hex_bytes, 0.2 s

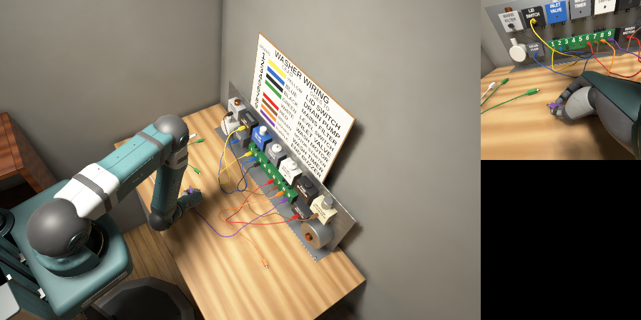R -121 1118 665, -16 64 75, 98 0 20, 1, tips 15 36 125, 16 59 125, 6 45 65. Base. Camera 1134, 6 80 59, 100 -7 0

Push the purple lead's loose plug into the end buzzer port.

7DF8058137C889E81EFFF800800800800800800800800800800800800
